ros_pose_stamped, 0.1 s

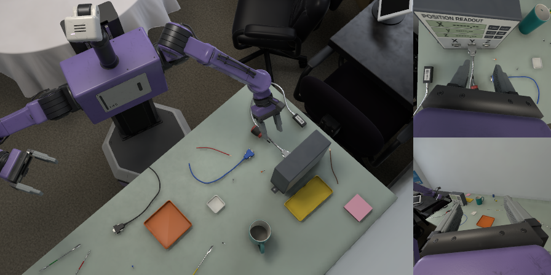R 397 -324 413, 70 71 -7, 71 -70 2, 94. L 505 425 151, 64 -3 -77, 4 -100 8, 53. Base. Camera 972 -7 1632, -35 13 -93, 45 89 -5
right_pose: {position: {x: 0.3966, y: -0.3239, z: 0.4130}, orientation: {x: -0.672, y: -0.290, z: -0.632, w: 0.255}}
right_gripper: {position: 0.0940}
left_pose: {position: {x: 0.5051, y: 0.4252, z: 0.1515}, orientation: {x: 0.940, y: 0.033, z: 0.339, w: 0.030}}
left_gripper: {position: 0.0535}
base: {forward: 0.0000, left: 0.0000, turn_left: 0.000}

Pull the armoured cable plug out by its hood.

right_pose: {position: {x: 0.3969, y: -0.3239, z: 0.4129}, orientation: {x: -0.671, y: -0.290, z: -0.632, w: 0.256}}
left_pose: {position: {x: 0.5228, y: 0.4489, z: 0.1241}, orientation: {x: 0.949, y: 0.103, z: 0.298, w: -0.023}}
base: {forward: 0.0001, left: 0.0000, turn_left: 0.000}
